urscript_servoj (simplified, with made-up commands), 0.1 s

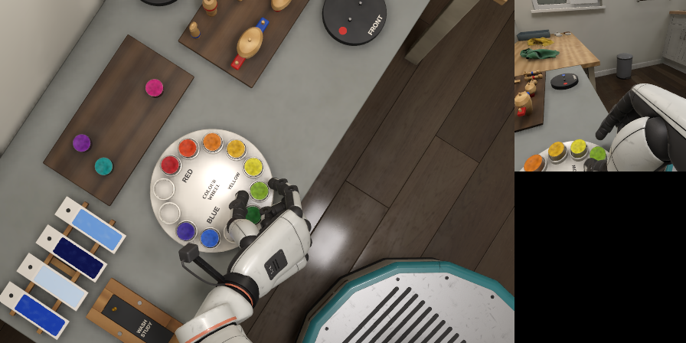R joints -18 38 117 131 -67 39, 597 -54 59, 54 -27 -80, -42 -91 2, 19, tips 21 38 177, 22 95 178, 10 61 97, -14 58 87, -31 57 78. Torso joints 523. Base. Camera 559 -19 1357, 5 -4 -100, -72 -70 0
servoj([-0.3148, 0.6656, 2.0362, 2.2820, -1.1768, 0.6791])
rq_move(220)
set_thumb([0.021, 0.038, 0.177])
set_index([0.022, 0.095, 0.178])
set_middle([0.010, 0.061, 0.097])
set_ring([-0.014, 0.058, 0.087])
set_little([-0.031, 0.057, 0.078])
set_torso([0.523])
set_base([0.000, 0.000, 0.0000])

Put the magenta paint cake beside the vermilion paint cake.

servoj([-0.2988, 0.6902, 1.9685, 2.3003, -1.1911, 0.6323])
rq_move(219)
set_index([0.021, 0.095, 0.178])
set_middle([0.009, 0.062, 0.102])
set_ring([-0.014, 0.057, 0.093])
set_little([-0.030, 0.056, 0.083])
